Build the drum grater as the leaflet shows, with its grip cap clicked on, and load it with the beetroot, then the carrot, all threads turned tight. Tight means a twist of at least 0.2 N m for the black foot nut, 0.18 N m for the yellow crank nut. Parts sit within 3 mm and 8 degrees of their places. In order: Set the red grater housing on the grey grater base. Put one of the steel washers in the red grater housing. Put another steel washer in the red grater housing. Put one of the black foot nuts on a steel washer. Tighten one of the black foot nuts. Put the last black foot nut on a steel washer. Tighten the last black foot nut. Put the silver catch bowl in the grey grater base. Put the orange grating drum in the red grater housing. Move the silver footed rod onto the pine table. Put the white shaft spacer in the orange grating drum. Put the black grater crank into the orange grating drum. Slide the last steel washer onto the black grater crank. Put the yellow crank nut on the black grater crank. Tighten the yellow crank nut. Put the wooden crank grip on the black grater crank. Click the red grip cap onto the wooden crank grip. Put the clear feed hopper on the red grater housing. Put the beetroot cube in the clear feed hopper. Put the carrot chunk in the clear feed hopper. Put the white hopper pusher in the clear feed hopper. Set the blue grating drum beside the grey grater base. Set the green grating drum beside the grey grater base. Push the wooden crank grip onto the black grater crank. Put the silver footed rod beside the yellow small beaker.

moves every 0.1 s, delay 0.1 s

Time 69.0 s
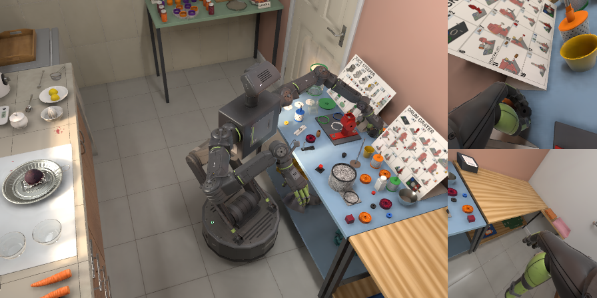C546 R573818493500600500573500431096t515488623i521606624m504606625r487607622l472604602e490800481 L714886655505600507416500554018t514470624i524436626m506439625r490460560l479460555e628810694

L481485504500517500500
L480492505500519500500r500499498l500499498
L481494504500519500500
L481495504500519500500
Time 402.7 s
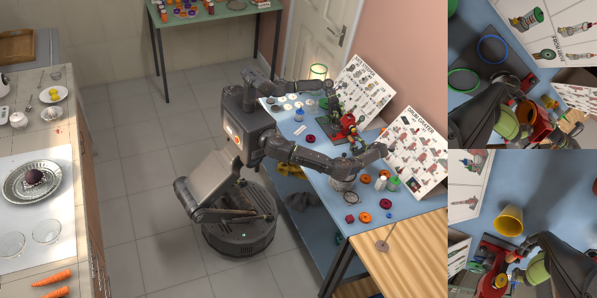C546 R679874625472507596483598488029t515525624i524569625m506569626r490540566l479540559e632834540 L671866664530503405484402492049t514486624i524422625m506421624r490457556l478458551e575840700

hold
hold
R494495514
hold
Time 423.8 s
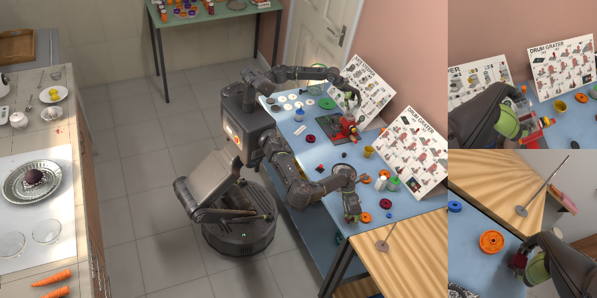C546 R651883508500600500531500405028t515526624i523569625m506568625r490540559l479540553e577822494 L675838655515587454404501471040t516484624i524429625m506429625r490457556l478458551e575814700

R511471514501495501500e510507502 Lt500503500i500497500m500497500
R522476526503491501500t500511498r500501499l500501499 Lt500505500i500495500m500495500
R529481534504488501500 Lt500510500i500486500m500486500r500502503l501502502
R531484539505486501500 L498497503t500505500i500489500m500489500r500503504l500501503
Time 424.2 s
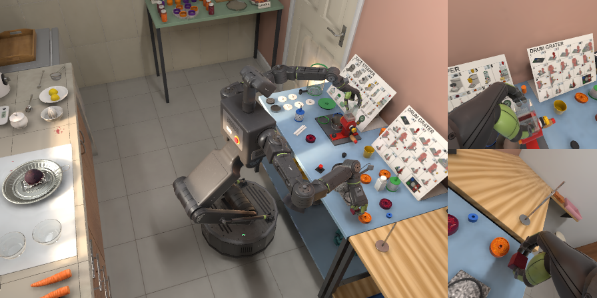C546 R659873518499600504542504409028t515526624i523569625m506568625r490541557l478541552e585825496 L675838655515587454404501471053t515490625i524422626m506422625r490458557l478459551e575814700

R530485541505486501500r500501499l500501499 L488485511t500501500r500501505l501502506
R529485542504486501500 L477474521r500501503l500501504
R526483543503486500500 L465479529r500500502
R524482543503486499500r499501499 L457492533r500500502l500500502e468498545
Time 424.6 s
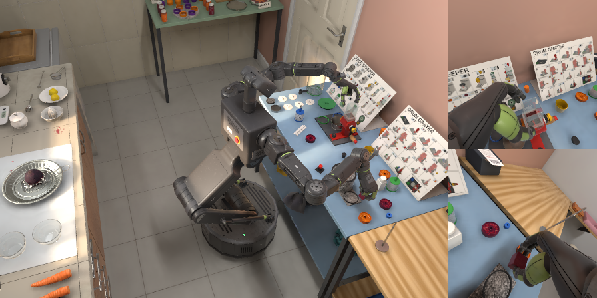C546 R672867536495599509560510420028t515526624i523569625m506568625r490542556l478542551e600827503 L666831662515587454404501471061t515491625i524415626m506415625r490460562l478461557e568812710

R523481544503486499500 L453501535r500500502
R522481544503486500500 L453502534r500500502
R520480545503486500500 L454503533r500500502l500500501
R518480545503486499500 L454502533r500500502
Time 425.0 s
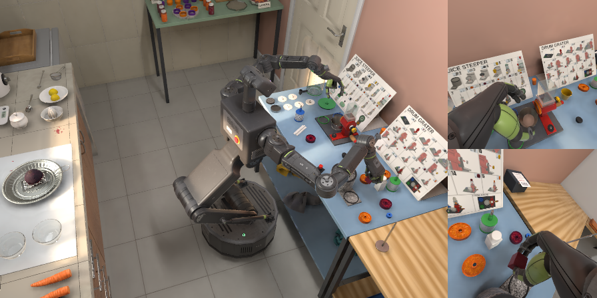C546 R681859556493599512575513435028t515526624i523569625m506568625r489542556l478542551e613829513 L647832677515587454404501471061t515491625i524415626m506415625r490460564l478460558e552814728

R515480546502486498500e525495526 L453502534r500500502l501500501e456507530
R513478547501486498500 L453502534e454504526
R511477548501486498500 L453502534
R509479548501486498500 L453502534
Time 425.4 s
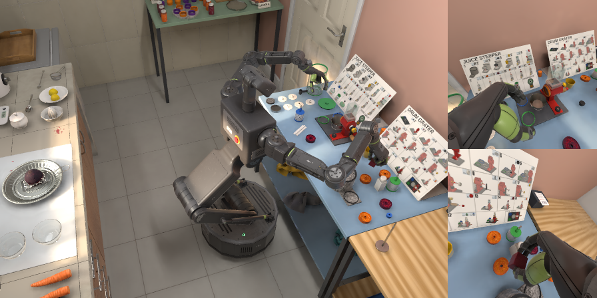C546 R687850576492599513587513453028t515526624i523569625m506568625r489542556l478542551e624827525 L627833691515587454404501470061t515491625i524415626m506415625r490460566l479461559e531817740

R507479548501486498500 L453502534
R505478549501486498500 L454502534
R503478549500486497500 L454502534
R500478549500486497500 L454502533
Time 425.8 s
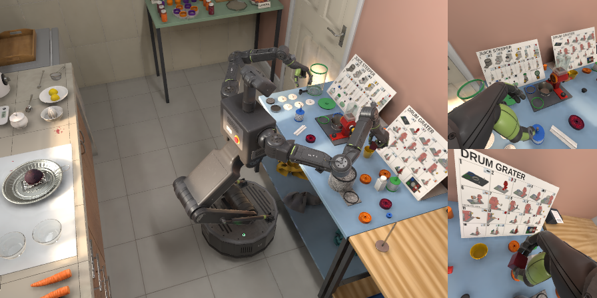C546 R690841597492599512596511473028t515526624i523569625m506568625r489542556l478542551e631823539 L607834706515587454404501471061t515491625i524415626m506415625r490460566l479461559e510822745

R497479549500485497500 L454501533
R495479549499485497500 L457501531
R493480549499485497500 L473501519
R491480549499486496500 L490500506
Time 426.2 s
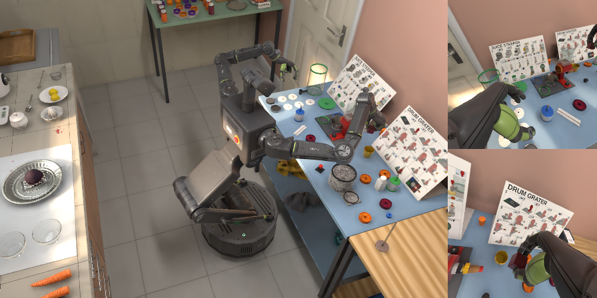C546 R688833619494599508600507494028t515526624i523569625m506568625r489542556l478542551e636818554 L591835718515587454404501471061t515491625i524415626m506415625r490460566l479461559e491825744

R489481547499486496500
R486482546498485496500
R482481547498485496500
R479483546498486496500
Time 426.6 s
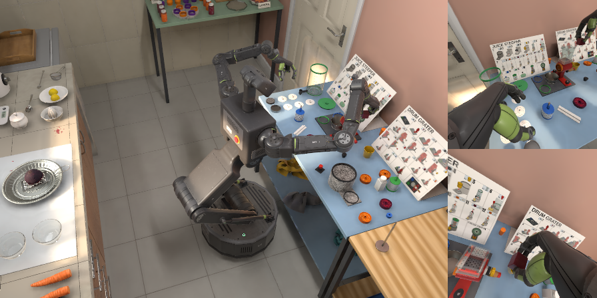C546 R682825639498600505599501516028t515526624i523569625m506568625r489542556l478542551e636813568 L591835718515587454404500471061t515491625i524415626m506415625r490460566l479461559e491825744

R480489542498487496500
R482497535498489496500
R490500520499493498500
hold
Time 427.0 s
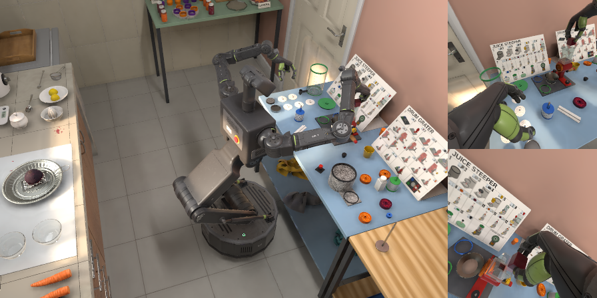C546 R675823654502600501595497532028t515526624i523569625m506568625r489542556l478542551e636810578 L590835718515587454404501471061t515491625i524415626m506415625r490460566l479461559e491825744

R500499498
hold
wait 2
R499499498
R500499497 L500499498
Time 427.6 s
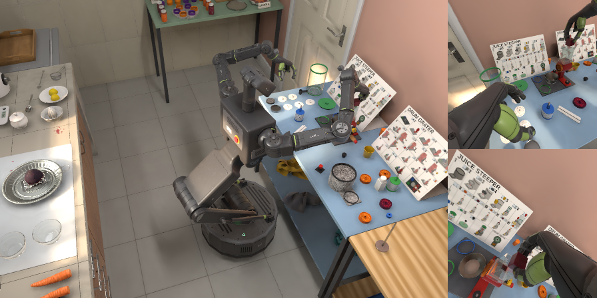C546 R675823654502600502595497532028t515526624i523569625m506568625r489542556l478542551e636810578 L591835718515587454404501471061t515491625i524415626m506415625r490460566l479461559e491825744

R500499497
hold
hold
R497502501500499500500
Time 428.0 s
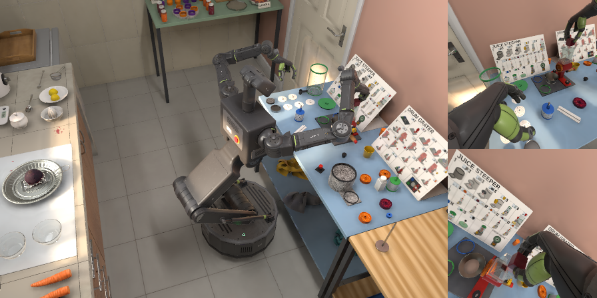C546 R675823654502600502595497532028t515526624i523569625m506568625r489542556l478542551e636810578 L591835718515587454404501471061t515491625i524415626m506415625r490460566l479461559e491825744

R494505502
R495507501500499500500
R498508500
R500509499
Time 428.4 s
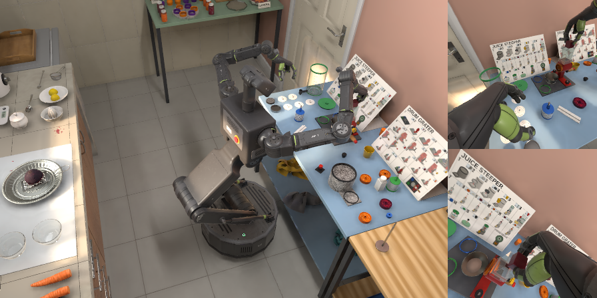C546 R673826655502600502594498533028t515526624i523569625m506568625r489542556l478542551e636812577 L591835718515587454404501471061t515491625i524415626m506415625r490460566l479461559e491825744

R500509498
R500506498
hold
hold
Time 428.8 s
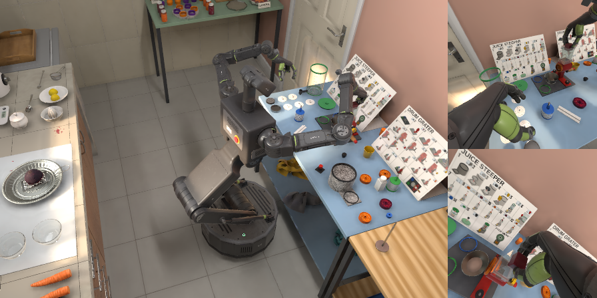C546 R673829655502600502594497533028t515526624i523569625m506568625r489542556l478542551e636814576 L591835718515587454404501471061t515491625i524415626m506415625r490460566l479461559e491825744

hold
R499499498
R500499497
hold
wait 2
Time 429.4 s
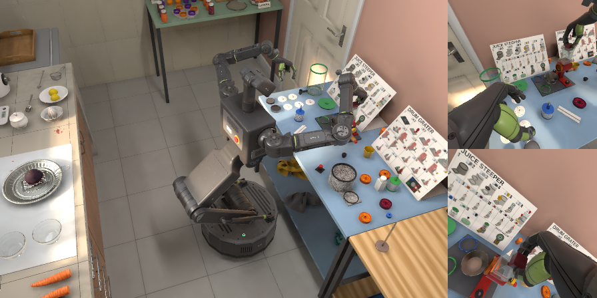C546 R674829654502600502594498533028t515526624i523569625m506568625r489542556l478542551e637814576 L591835718515587454404501471061t515491625i524415626m506415625r490460566l479461559e491825744

Rt501505499i500497499m500497499
Rt499500500i500499500m500499500
Rt500498500i500502500m500502500
Rt500496500i500505500m500505500
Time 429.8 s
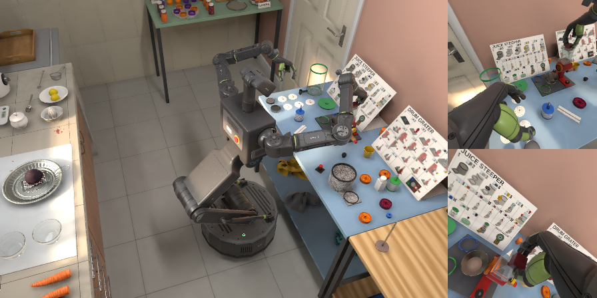C546 R674829654502600502594498533030t515524625i523569625m506569625r489542556l478542551e637814576 L591835718515587454404501471061t515491625i524415626m506415625r490460566l479461559e491825744

Ri500505500m500505500
Rt500497500i500502500r500500501l500500501
Rt500498500r500500503l501498503
Rr500499504l501497504
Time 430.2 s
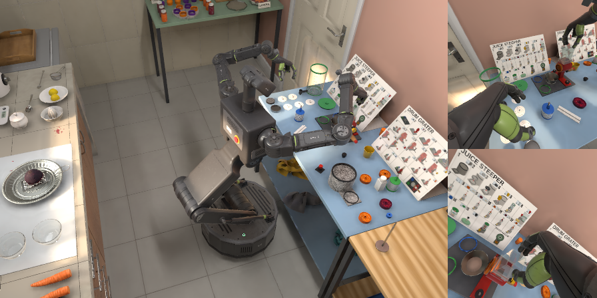C546 R674829654502600502594498533038t515521625i523573625m506574625r490542557l478541552e637814576 L591835718515587454404501471061t515491625i524415626m506415625r490460566l479461559e491825744

Rr500498507l500499503
Ri500501500r500500504l500500502
R499492498r500500503l501500502
R499481498r500500502l501500502
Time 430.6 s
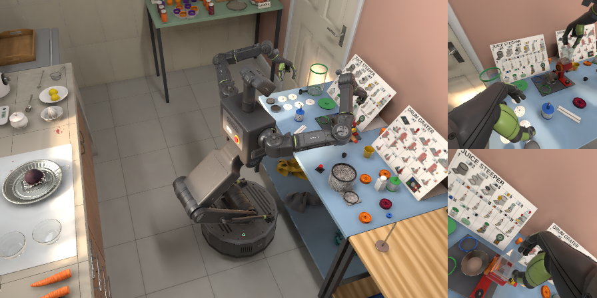C546 R674828654502600502594498533039t515520625i523574625m506574625r490541563l478540556e636813576 L591835718515587454404500471061t515491625i524415626m506415625r490460566l479461559e491825744

R499479499r500500502
R499487499r500500502l500500502
hold
Rr500499501l500500502
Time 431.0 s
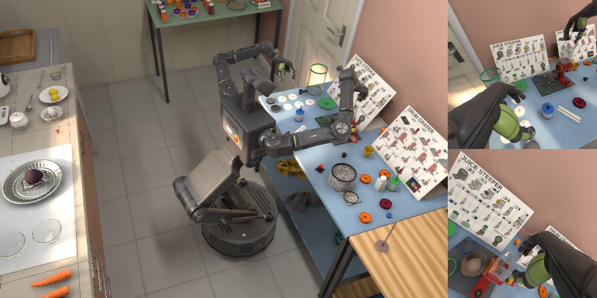C546 R673823654502600502594498533039t515520625i523574625m506574625r490541565l478540558e636810578 L591835718515587454404501471061t515491625i524415626m506415625r490460566l479461559e491825744

hold
R500499498l501500501
R500499496l501499501 B500500501
R501499495500501499500 B500500503
R501499494 B500500505
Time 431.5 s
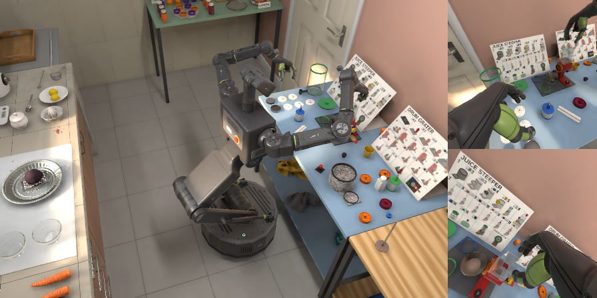C546 R674823654503600502594497533039t515520625i523574625m506574625r490540566l479539560e636810577 L590835718515587454404501471061t515491625i524415626m506415625r490460566l479461559e491825744

R501499492500501500500 B500500506
R501499490500502500500 B500500507
R502499489500502500500 B500500509
R502499488500502500500 B500500511
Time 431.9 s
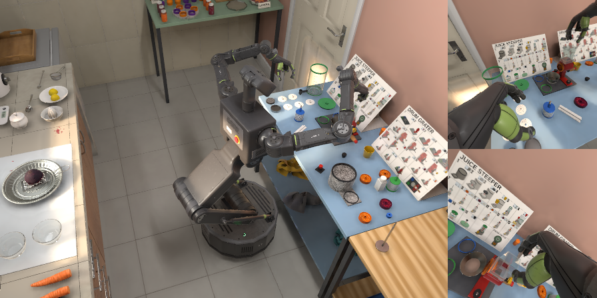C546 R674823654503600501594497533039t515520625i523574625m506574625r490540566l479539560e637810577 L588835719516587454405501469061t515491625i524415626m506415625r490460566l479461559e488825743

R503499486500502500500 B500500512
R503499485500503500500 B500500513
R503499483500503500500 B500500514
R503499482500503500500 B500500516
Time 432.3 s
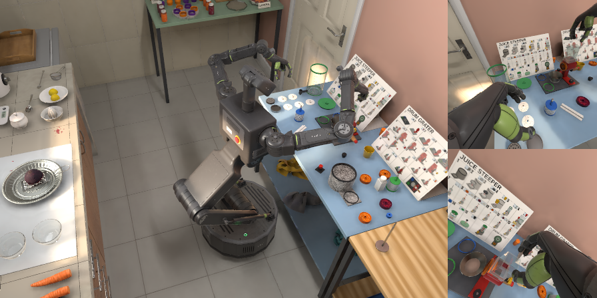C546 R674823654503600501594497533039t515520625i523574625m506574625r490540566l479539560e639811577 L584835722518587455406501465061t515491625i524415626m506415625r490460566l479461559e483825742

R504499481500503500500 B500500517
R504499480500504500500 B500500518
R504499478500504500500 B500500519
R504499477500504500500 B500500520
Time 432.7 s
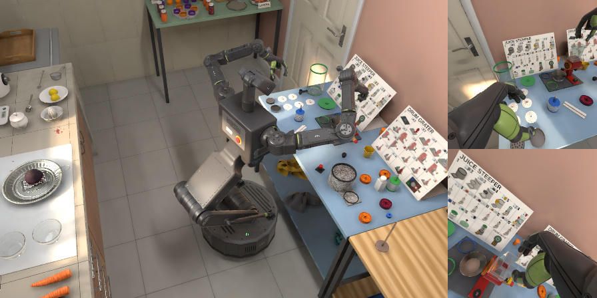C546 R673823654503600501594497533039t515520625i523574625m506574625r490540566l479539560e641812577 L578835725520587456408501460061t515491625i524415626m506415625r490460566l479461559e476825740

R505499476500504500500 B500500521
R505499476500504500500 B500500522
R505499476500504501500 B500500522
R505499475500505501500 B500500523
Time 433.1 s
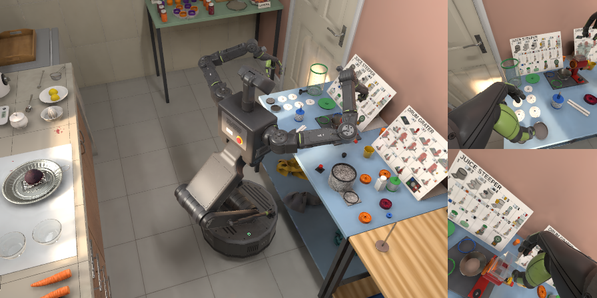C546 R673823654502600501594497533039t515520625i523574625m506574625r490540566l479539560e644813577 L571835728523587457411501454061t515491625i524415626m506415625r490460566l479461559e468825736

R506499474500505500500 B500500524
R505499473500505500500 B500500524
R505499473500505500500 B500500524
R506499473500505500500 B500500524
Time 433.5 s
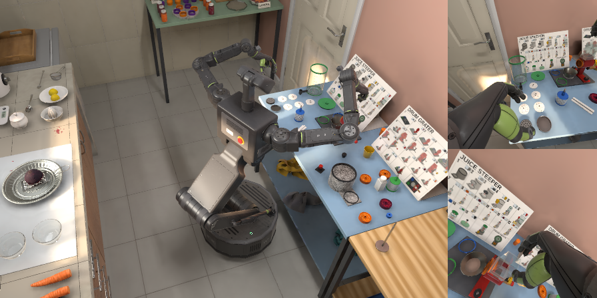C546 R673823654502600502594497533039t515520625i523574625m506574625r490540566l479539560e646814578 L562835731526587459415501448061t515491625i524415626m506415625r490460566l479461559e459825732

R506499473500505500500 B500500525
R505499473500505500500 B500500525
R505499473499505500500 B500500525
R506499473499505500500 B500500525
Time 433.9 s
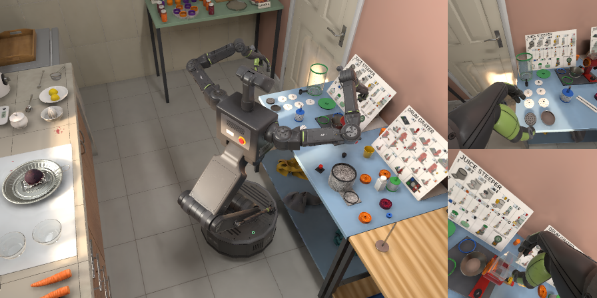C546 R673823654502600501594497533039t515520625i523574625m506574625r490540566l479539560e649815579 L553835734529587461419501441061t515491625i524415626m506415625r490460566l479461559e451825727

R506499473500505500500 B500500525
R505498474500505500500 B500500524
R505498474500505500500 B500500523
R505499475500504500500 B500500523
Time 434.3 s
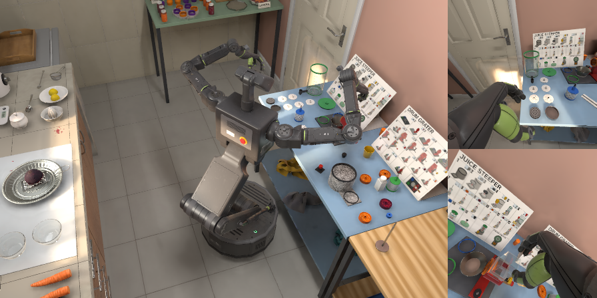C546 R674823654502600501595497533039t515520625i523574625m506574625r490540566l479539560e651816580 L544835736532587463423501436061t515491625i524415626m506415625r490460566l479461559e443825721

R505500475500504500500 B500500523
R504499476500504500500 B500500522
R504499477500504500500 B500500521
R504499478500504500500 B500500520
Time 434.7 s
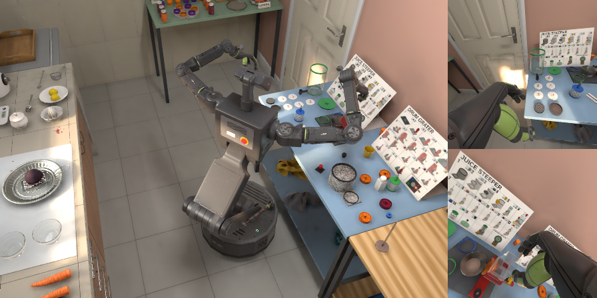C546 R673823654503600502594497533039t515520625i523574625m506574625r490540566l479539560e652818581 L536835737534587465428501431061t515491625i524415626m506415625r490460566l479461559e435825716

R504499479500504500500 B500500519
R505499480500504500500 B500500518
R504499482499504500500 B500500517
R503499483499503500500 B500500516
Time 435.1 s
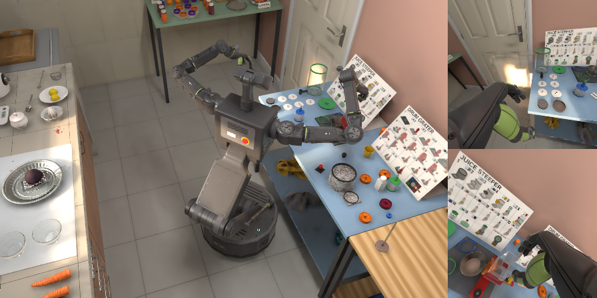C546 R674823654503600501594497533039t515520625i523574625m506574625r490540566l479539560e653819582 L529835737536587467432501427061t515491625i524415626m506415625r490460566l479461559e430825711

R503499484500503500500 B500500515
R503499485500503500500 B500500514
R503499487500502500500 B500500513
R502499489500502500500 B500500511
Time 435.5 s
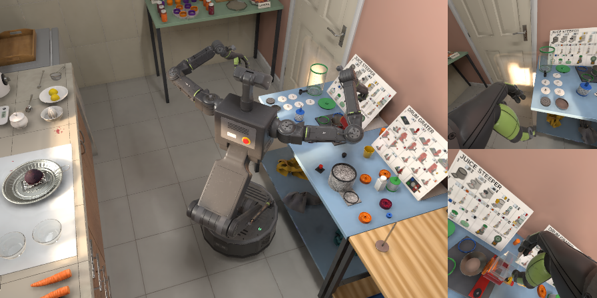C546 R673823654502600501594497533039t515520625i523574625m506574625r490540566l479539560e654820583 L524835738537587469435501424061t515491625i524415626m506415625r490460566l479461559e426825707

R502499490500502500500 B500500509
R502499491 B500500508
R501499493500501500500 B500500507
R501499495 B500500505
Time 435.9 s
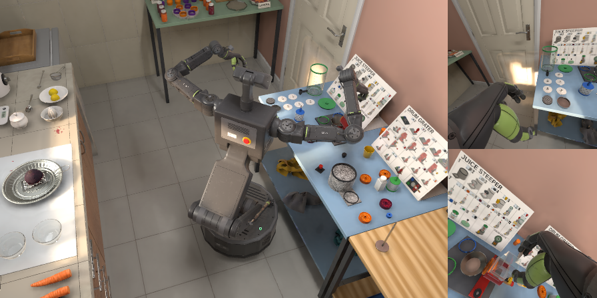C546 R673823654502600501594497534039t515520625i523574625m506574625r490540566l479539560e654821584 L521835738538587470437501422061t515491625i524415626m506415625r490460566l479461559e424825704

R500499496500501500500 B500500503
hold
R500499499
hold
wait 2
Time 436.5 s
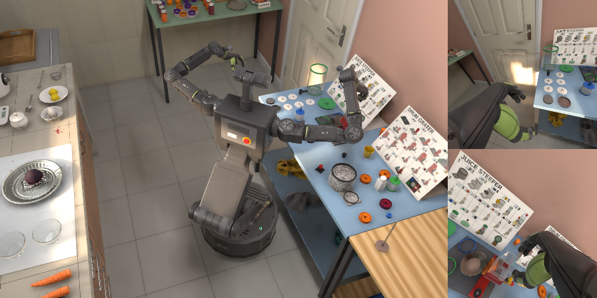C546 R674823654502600501594497533039t515520625i523574625m506574625r490540566l479539560e654821584 L520835738538587470437501422061t515491625i524415626m506415625r490460566l479461559e423825704

R521499501497501500500t500497500i500502500m500503500
R543501503495502499500
R552509504494502499500m500502500
R550517503494502499500
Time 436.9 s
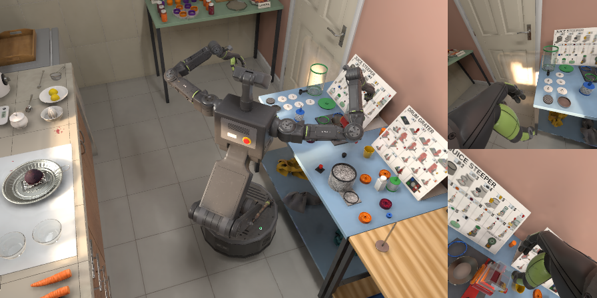C546 R688824655503600495595499531044t515517625i523576625m506576625r490540566l479539560e655820587 L520835738538587470437501422061t515491625i524415626m506415625r490460566l479461559e423825704

R543527502495501499500
R537534503496501499500
R534538502497501498500
R532538502
